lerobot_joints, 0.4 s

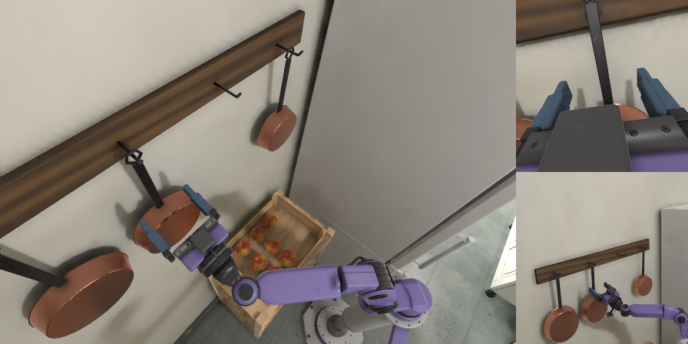R joints -36 -1 21 66 -109 49 100, 623 280 1490, 94 -18 29, -19 -98 0, 94. Camera 354 404 1966, 28 -50 -82, -86 -51 2
{"j1.pos": -36.3, "j2.pos": -1.1, "j3.pos": 20.6, "j4.pos": 65.6, "j5.pos": -109.3, "j6.pos": 49.2, "j7.pos": 99.8, "grip.pos": 100}

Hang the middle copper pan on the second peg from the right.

{"j1.pos": -34.8, "j2.pos": -0.3, "j3.pos": 25.3, "j4.pos": 57.3, "j5.pos": -106.5, "j6.pos": 45.9, "j7.pos": 96.1, "grip.pos": 57}
